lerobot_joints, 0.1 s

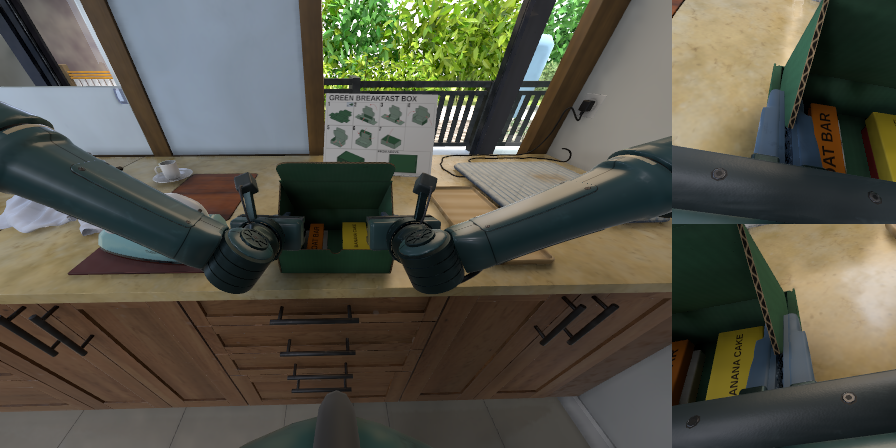R joints 118 31 -123 132 -155 81 116, 503 -106 1001, 94 3 -34, 3 -100 2, 2. L joints 127 26 -133 132 -153 76 125, 503 109 1001, 94 -3 -35, -4 -100 -2, 2. Torso joints 322. Base. Head 0 36. Camera 117 0 1266, 81 0 -59, 0 -100 0
{"right_j1.pos": 117.7, "right_j2.pos": 31.5, "right_j3.pos": -123.5, "right_j4.pos": 132.0, "right_j5.pos": -155.2, "right_j6.pos": 80.8, "right_j7.pos": 116.0, "right_grip.pos": 2, "left_j1.pos": 127.3, "left_j2.pos": 25.7, "left_j3.pos": -133.3, "left_j4.pos": 132.4, "left_j5.pos": -153.0, "left_j6.pos": 75.5, "left_j7.pos": 125.2, "left_grip.pos": 2, "t1.pos": 321.9, "forward.pos": 0.0, "left.pos": 0.0, "turn_left.pos": 0.0, "pan.pos": 0.1, "tilt.pos": 36.0}

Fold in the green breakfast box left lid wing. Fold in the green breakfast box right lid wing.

{"right_j1.pos": 117.6, "right_j2.pos": 31.8, "right_j3.pos": -123.5, "right_j4.pos": 131.9, "right_j5.pos": -154.8, "right_j6.pos": 81.3, "right_j7.pos": 116.5, "right_grip.pos": 0, "left_j1.pos": 127.2, "left_j2.pos": 25.6, "left_j3.pos": -133.3, "left_j4.pos": 132.2, "left_j5.pos": -152.2, "left_j6.pos": 76.6, "left_j7.pos": 125.6, "left_grip.pos": 20, "t1.pos": 321.8, "forward.pos": 0.1, "left.pos": -0.1, "turn_left.pos": 0.0, "pan.pos": 0.1, "tilt.pos": 36.0}
